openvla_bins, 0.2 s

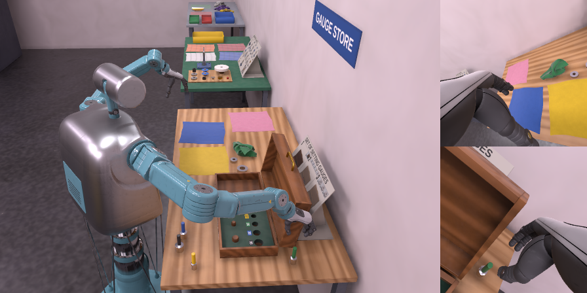R 281 310 1319, -1 78 62, 100 -2 4, 44, tips 15 17 124, 21 76 125, 4 76 125. L -220 -276 1856, 0 85 53, -76 34 -55, 96, tips 15 12 123, 21 -106 124, 4 -106 125. Base. Camera 1143, 0 -84 -53

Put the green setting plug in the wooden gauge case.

128 149 144 128 128 128 117 128 128 128 128 128 128 128 128 128 128 128 128 128 128 128 255 128 128 128 128 128 128 128 128 128 128 128 128
